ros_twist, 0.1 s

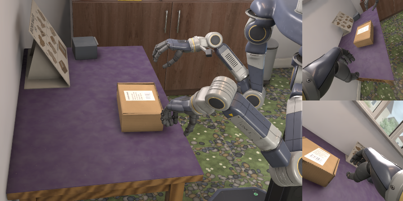R 449 -272 162, 62 0 -79, 79 1 62, 34, tips 15 22 125, 21 71 126, 4 71 126, -13 72 122, -27 74 110. L 476 239 193, 7 -12 -99, -50 85 -14, 40, tips 15 -19 125, 22 -75 125, 4 -75 125, -12 -74 122, -27 -76 109. Base. Camera 752 1215 876, -16 -85 -51, -99 14 7

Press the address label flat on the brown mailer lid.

finished: true
